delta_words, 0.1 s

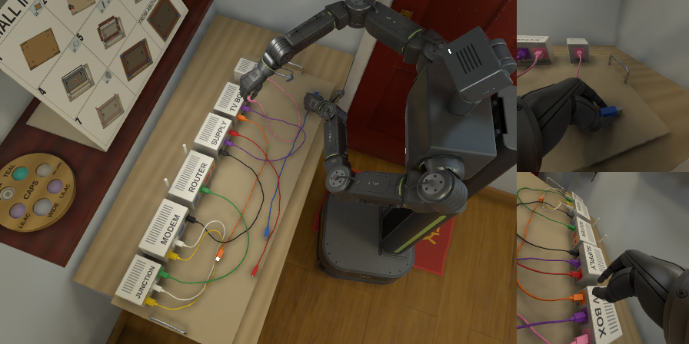R 4 1226 835, -14 98 -10, -83 -17 -52, 4, tips 13 28 105, 13 51 105, 6 37 62, -8 34 55, -18 33 50. L 261 1376 952, 26 71 66, 93 0 -37, 6, tips 13 -26 104, 13 -53 105, 5 -36 62, -8 -34 56, -18 -33 50. Base. Camera 1397, 3 91 41, 100 -3 0

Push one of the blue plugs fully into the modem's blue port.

R right 0t500500500i500500500m500500500r500500500l500500500 L right 0 close 6t500496500i500505500m500500500r500500500l500499499 B500500500
